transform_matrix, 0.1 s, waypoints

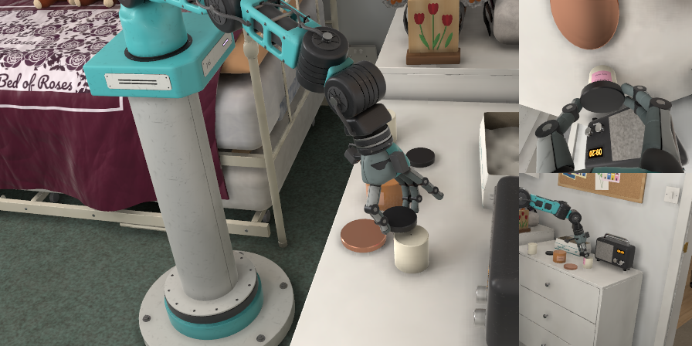R 648 -433 90, 32 -18 -93, 57 82 3, 53, tips 0 -38 122, 19 27 123, 0 30 123, -19 73 119. Camera 802 -1330 825, -33 76 -56, 94 31 -14
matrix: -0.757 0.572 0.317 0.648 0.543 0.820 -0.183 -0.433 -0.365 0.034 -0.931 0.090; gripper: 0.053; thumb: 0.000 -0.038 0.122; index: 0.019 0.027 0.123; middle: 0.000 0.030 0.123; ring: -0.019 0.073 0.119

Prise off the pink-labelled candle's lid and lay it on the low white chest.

matrix: -0.757 0.572 0.317 0.647 0.543 0.820 -0.183 -0.433 -0.364 0.034 -0.931 0.093; gripper: 0.039; thumb: 0.000 -0.024 0.120; index: 0.019 0.017 0.121; middle: 0.000 0.018 0.121; ring: -0.019 0.072 0.119
